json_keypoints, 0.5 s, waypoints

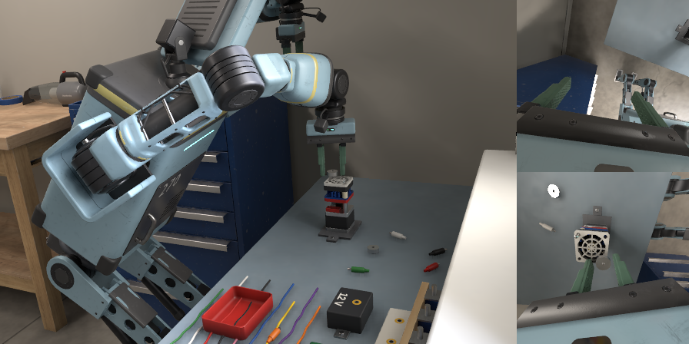R 488 76 145, 0 0 -100, -98 -20 0, 36. L 309 417 342, 0 0 -100, 0 -100 0, 110. Base. Camera 783 -1174 599, -34 88 -33, 94 33 -9
{"right": {"points": [488.6, 76.4, 265.5, 515.5, 81.7, 145.4, 461.1, 70.4, 145.6]}, "left": {"points": [308.7, 416.4, 461.9, 308.8, 351.6, 341.9, 308.7, 481.6, 342.0]}, "base": [0.0, 0.0, 0.000]}

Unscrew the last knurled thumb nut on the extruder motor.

{"right": {"points": [488.6, 76.2, 263.9, 515.5, 81.7, 143.8, 461.1, 70.2, 144.0]}, "left": {"points": [308.5, 416.5, 462.0, 308.7, 351.6, 341.9, 308.6, 481.6, 342.1]}, "base": [0.0, 0.3, 0.000]}
